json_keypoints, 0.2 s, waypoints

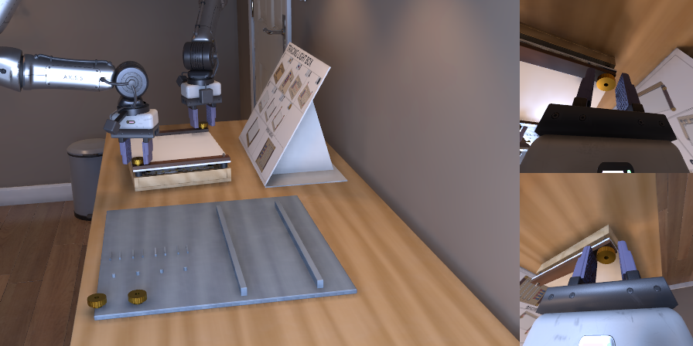R 124 -167 78, 0 0 -100, -96 27 0, 36. L 292 126 78, 0 0 -100, 96 26 0, 36. Base. Camera 167 -1682 521, 14 94 -31, 99 -16 -3
{"right": {"points": [123.8, -166.8, 198.2, 150.7, -174.4, 78.2, 96.7, -159.3, 78.2]}, "left": {"points": [292.9, 125.8, 198.0, 319.2, 133.1, 77.9, 265.6, 118.5, 78.1]}, "base": [0.0, 0.0, 0.000]}

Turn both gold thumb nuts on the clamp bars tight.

{"right": {"points": [124.6, -166.4, 198.3, 154.1, -173.7, 78.3, 94.8, -159.2, 78.4]}, "left": {"points": [293.4, 125.3, 197.8, 322.3, 134.2, 77.6, 263.4, 116.4, 77.9]}}
